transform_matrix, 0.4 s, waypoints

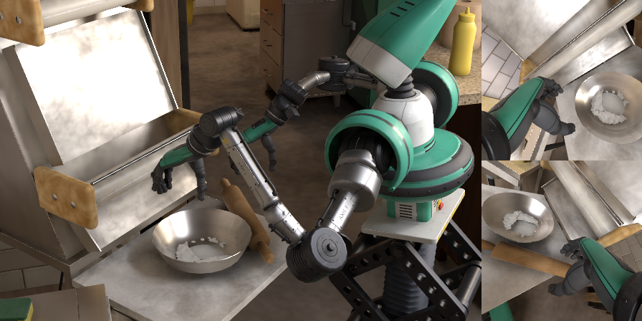R 371 146 1009, -8 8 -99, 81 59 -1, 74, tips 15 3 124, 21 92 126, 4 93 125, -12 92 122, -27 94 108. L 375 463 1097, 0 0 -100, -100 0 0, 74, tips 15 -3 124, 21 -91 126, 4 -92 125, -12 -92 122, -28 -94 108. Camera -403 1542 1842, 45 -77 -45, -86 -50 0
right matrix: -0.588 0.805 -0.076 0.371 0.801 0.593 0.084 0.146 0.112 -0.011 -0.994 1.009; gripper: 0.074; thumb: 0.015 0.003 0.124; index: 0.021 0.092 0.126; middle: 0.004 0.093 0.125; ring: -0.012 0.092 0.122; little: -0.027 0.094 0.108
left matrix: 0.000 -1.000 0.000 0.375 -1.000 0.000 0.000 0.463 0.000 0.000 -1.000 1.097; gripper: 0.074; thumb: 0.015 -0.003 0.124; index: 0.021 -0.091 0.126; middle: 0.004 -0.092 0.125; ring: -0.012 -0.092 0.122; little: -0.028 -0.094 0.108

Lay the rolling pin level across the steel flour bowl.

right matrix: -0.720 0.687 -0.102 0.381 0.678 0.727 0.106 0.191 0.147 0.007 -0.989 0.963; thumb: 0.015 0.002 0.124; index: 0.021 0.091 0.126; middle: 0.004 0.092 0.125
left thumb: 0.015 -0.002 0.124
